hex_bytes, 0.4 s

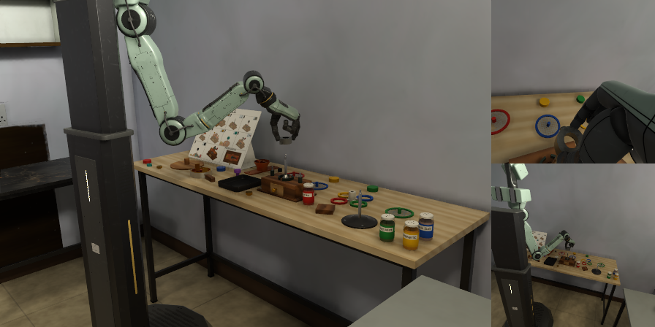R 144 341 1715, -1 97 26, 100 0 3, 25, tips 19 25 149, 20 85 150, 8 54 76, -13 52 67. Base. Camera 1391, -1 25 97, 100 3 0

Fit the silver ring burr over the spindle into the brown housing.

7877F69E8800800800EA4800800800800800800800800800800800800800800800
